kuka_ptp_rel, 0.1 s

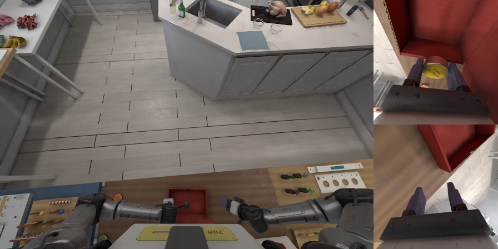R joints 27 62 -123 124 -33 -38 -33, 66 -218 161, 17 47 -87, 30 81 50, 49. L joints 7 31 -98 115 4 -93 7, 41 111 115, 0 17 -98, -100 1 0, 52. Torso joints 632. Base. Head 0 69. Camera 216 0 955, 36 0 -93, 0 -100 0

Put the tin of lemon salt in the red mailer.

L: PTP_REL {A1 -0.43, A2 -2.37, A3 0.16, A4 -3.49, A5 -0.06, A6 1.09, A7 -0.08}
L: GRIP(45.5)
